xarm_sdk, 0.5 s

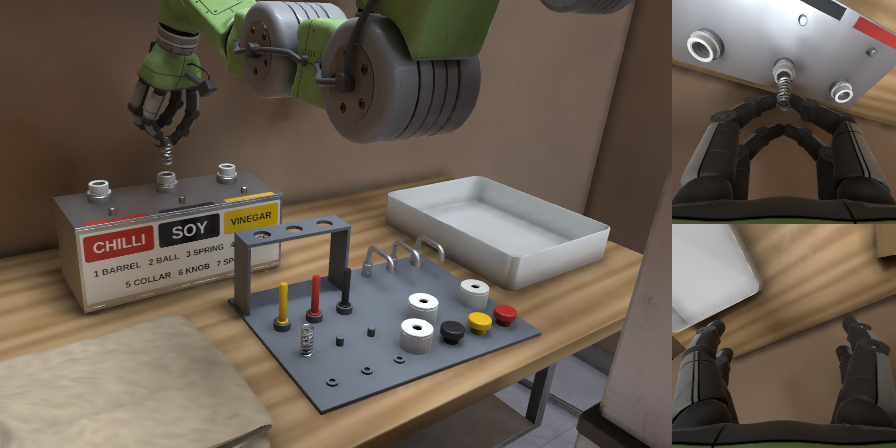R 719 -233 256, 0 0 -100, 39 92 0, 126, tips 18 -74 147, 18 74 147, -18 74 147, -18 -74 147. L 687 212 243, 32 10 -94, -31 95 0, 12, tips 18 13 147, 18 -15 147, -18 -6 144, -18 6 144. Base. Camera -247 537 501, 74 -55 -39, -57 -82 6
right.set_servo_cartesian([719.4, -232.7, 256.3, 179.9, -0.1, 157.3])
right.set_gripper_position(850)
right.move_thumb(18.4, -73.8, 146.7)
right.move_index(18.4, 73.7, 146.7)
right.move_middle(-18.4, 73.7, 146.7)
right.move_ring(-18.4, -73.7, 146.7)
left.set_servo_cartesian([686.8, 211.6, 243.2, 180.0, 19.4, -161.9])
left.set_gripper_position(81)
left.move_thumb(18.5, 13.2, 146.6)
left.move_index(18.4, -14.8, 146.8)
left.move_middle(-18.4, -5.8, 143.6)
left.move_ring(-18.4, 5.9, 143.6)
base.move(0.0, 0.0, 0.0)

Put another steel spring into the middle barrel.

right.set_servo_cartesian([718.1, -232.9, 257.4, 179.9, -0.2, 157.3])
left.set_servo_cartesian([692.9, 212.0, 235.3, 180.0, 20.3, -161.5])
left.set_gripper_position(0)
left.move_thumb(18.5, 0.9, 141.3)
left.move_index(18.4, 2.9, 139.1)
left.move_middle(-18.4, 2.3, 139.6)
left.move_ring(-18.4, -2.2, 139.6)
base.move(0.1, 0.0, 0.0)
